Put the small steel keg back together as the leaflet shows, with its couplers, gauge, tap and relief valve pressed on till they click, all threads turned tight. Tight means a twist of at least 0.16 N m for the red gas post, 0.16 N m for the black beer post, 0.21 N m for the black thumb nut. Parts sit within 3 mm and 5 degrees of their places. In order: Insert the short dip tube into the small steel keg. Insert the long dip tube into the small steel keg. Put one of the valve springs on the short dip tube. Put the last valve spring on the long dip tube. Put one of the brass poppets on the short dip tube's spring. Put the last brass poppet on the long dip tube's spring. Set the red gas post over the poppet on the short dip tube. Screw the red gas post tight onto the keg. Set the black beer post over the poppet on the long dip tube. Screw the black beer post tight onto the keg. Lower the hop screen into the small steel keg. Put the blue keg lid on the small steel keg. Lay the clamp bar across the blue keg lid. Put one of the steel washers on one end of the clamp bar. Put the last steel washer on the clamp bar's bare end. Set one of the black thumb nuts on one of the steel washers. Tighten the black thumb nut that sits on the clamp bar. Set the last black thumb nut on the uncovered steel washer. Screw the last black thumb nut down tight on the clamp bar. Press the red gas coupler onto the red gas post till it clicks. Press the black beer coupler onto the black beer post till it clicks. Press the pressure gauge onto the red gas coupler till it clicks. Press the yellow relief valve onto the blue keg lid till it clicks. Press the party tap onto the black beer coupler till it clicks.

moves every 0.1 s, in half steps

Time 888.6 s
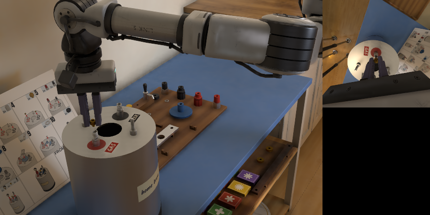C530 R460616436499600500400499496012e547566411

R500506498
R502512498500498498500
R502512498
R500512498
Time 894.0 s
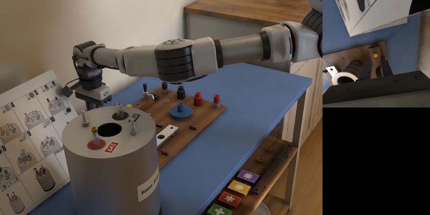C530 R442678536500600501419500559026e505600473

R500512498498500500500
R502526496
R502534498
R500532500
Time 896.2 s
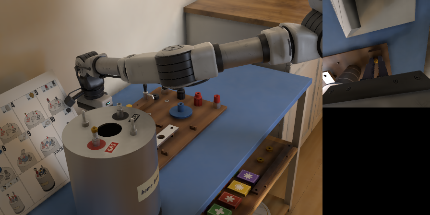C530 R442685535500600500419500559012e505604474

R500430498
R500410496
R503396488
R506392483
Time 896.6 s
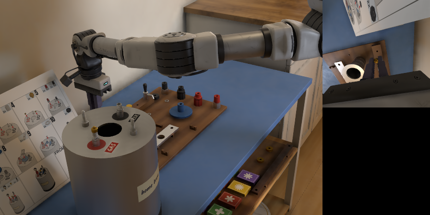C530 R443666534499600500419500559012e505594470

R509394473
R514396469
R516398464
R516398464500502498500
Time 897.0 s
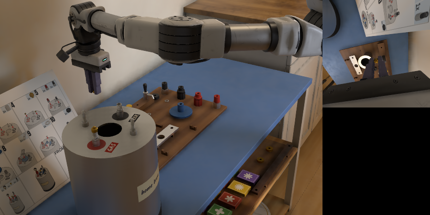C530 R445644527499600500419499559012e507582462

R514398463
R515400461
R519404454
R523412444498502500500
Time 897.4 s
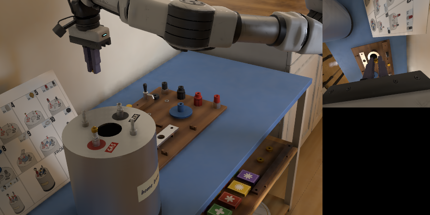C530 R449623518500600500420500560012e511572454

R528424431
R533438419
R537456408
R541474404
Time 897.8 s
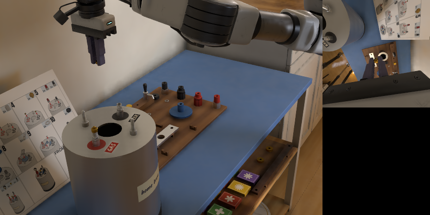C530 R455612501499600499420500560012e520564441

R542488400
R542496400
R542500398
R541500402
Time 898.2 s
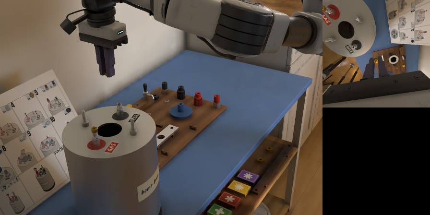C530 R464611480499600499420500560012e532564425

R537502410
R531504421500502498500
R525516440
R516526462
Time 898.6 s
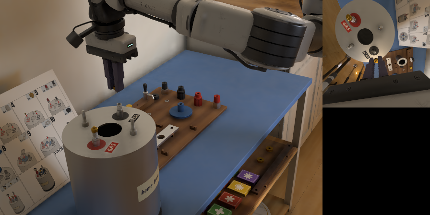C530 R470613465500600500421500561012e543565414

R508528481
R503520492
R500510498
hold
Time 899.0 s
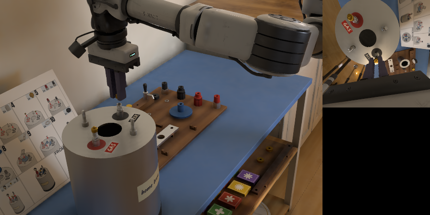C530 R470616463500600499421500561012e545567412

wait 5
R500502500500500502500
R500508502
R500512502
R500512502
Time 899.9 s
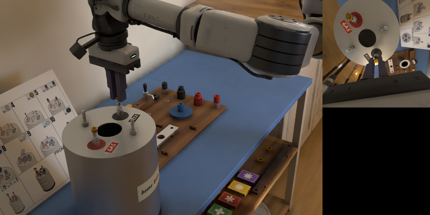C530 R470618464499600499421500561012e545568412

R500512500
R500512500
R500512500
R500508500
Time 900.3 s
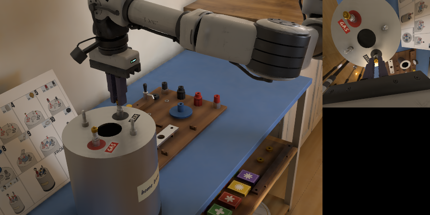C530 R470620464499600499421500561012e545569412

hold
R500500500
hold
hold
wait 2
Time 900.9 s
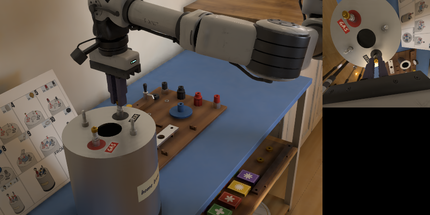C530 R470620464499600499421500561012e545569412

hold
R500500498500500500532
hold
hold
hold
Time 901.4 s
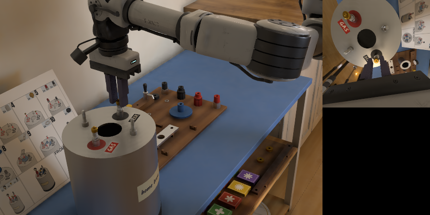C530 R470620464499600499421500561028e545569412

hold
hold
R502496502
R504478504500498502500
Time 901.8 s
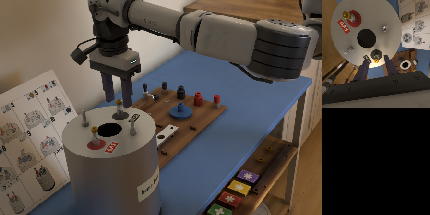C530 R470620464499600499421500561044e545569412

R510462515
R525460541500496500500
R542470571500494498500
R554484589500492500500
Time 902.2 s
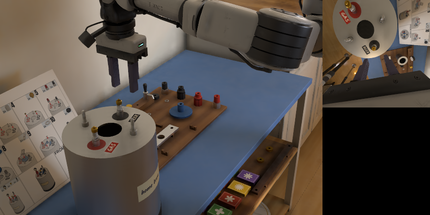C530 R475613472499600499419499558044e545564413

R559498595500492500500
R561510596500492500500
R559520597502490498500
R559530595502488498500
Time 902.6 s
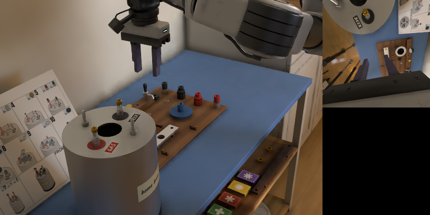C530 R488614491498600499415499553044e541561418

R558538593500488498500
R556546589500488500500e454516535
R554552587502488500500e445536538
R552556587502486500500
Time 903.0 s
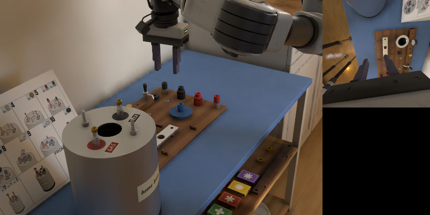C530 R500623510499600499411499545044e532564425

R553558585500486500500
R553558585500486500500
R553556585502486500500
R553556585502486500500
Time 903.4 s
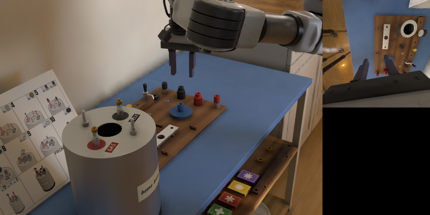C530 R511635528499600499407499536044e521566438

R553556585502488500500
R552558587500486500500
R552558587500486498500
R553556585502486500500
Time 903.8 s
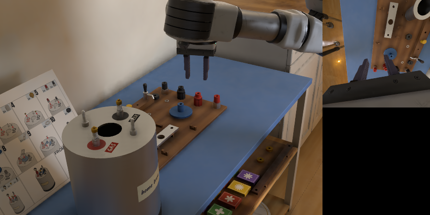C530 R523648545500600499404500527044e511569458

R553556585502486500500
R553556585502488500500
R551556584502488500500
R549556580502488500500
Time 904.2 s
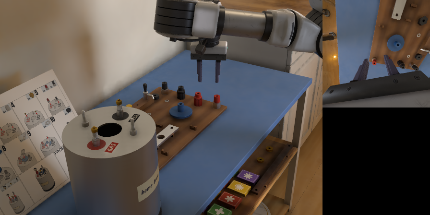C530 R534659563500600500402500517044e505576480

R544558572500488500500
R531558550500492500500e498546568
R517554528502496500500
R507540511502498500500
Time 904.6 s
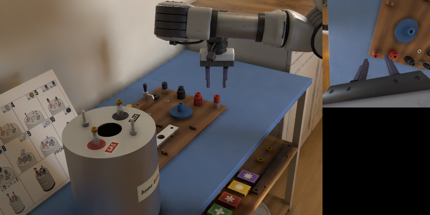C530 R541671574500600499401500511044e505585495

R504524504
R500510502
hold
hold
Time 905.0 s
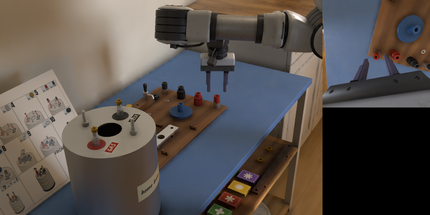C530 R541675574500600500401500511044e505587497

hold
hold
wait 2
R502518502
R504536504500498498500
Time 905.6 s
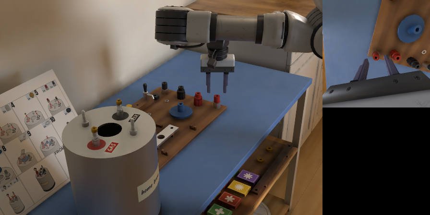C530 R541677574500600500401500511044e505587497

R504548504
R502550502
R500546500
R500540500
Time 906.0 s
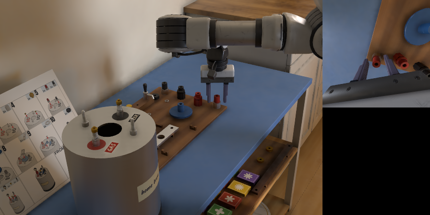C530 R542687575501600500401501510044e505593499

R500528500
R500518500
hold
hold
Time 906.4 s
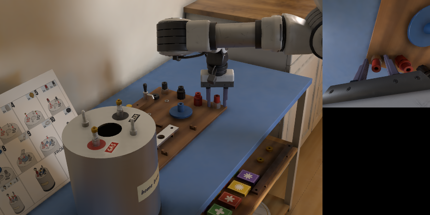C530 R542690575501600500401501510044e505596500

hold
R500500500500500500460
R500500500500500500460
R500500500500500500460
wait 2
R500500500500500500467
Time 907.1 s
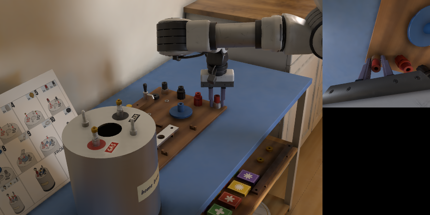C530 R542690575501600500401501510027e505596499

hold
hold
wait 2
R500478500
R498456496500496500500
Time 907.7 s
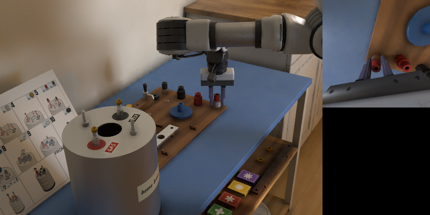C530 R542687575501600500400501510027e505595499

R492434485500486500500
R485426474500474500500
R480436465500466500500
R478456461500462500500
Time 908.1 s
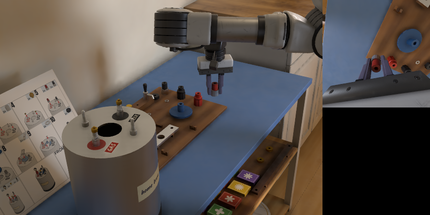C530 R538674569500600501400501491027e504586491

R478468461500460500500
R478468461500460500500
R478466461500460500500
R477466459498460500500
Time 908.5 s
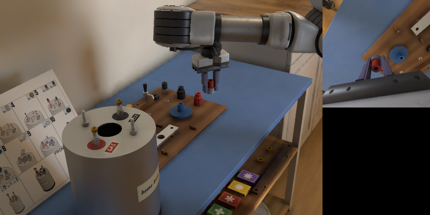C530 R534667561500600501407501462027e504582480

R477468459498458500500
R476468461500458500500
R478468461500460500500
R478466461500460500500
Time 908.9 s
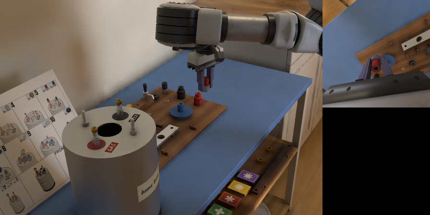C530 R529660553500600501422501437027e506577469

R477468459498460500500
R479468459498460500500
R479468459500460500500
R476466461500460500500e520486448
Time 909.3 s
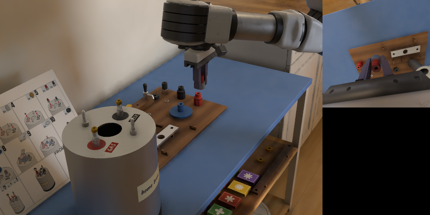C530 R524654545500600501444501417027e510572459

R476466461500460500500e522486450
R478468461500460500500e525476455
R479468459500460500500e527474457
R478466461498460500500e525478459
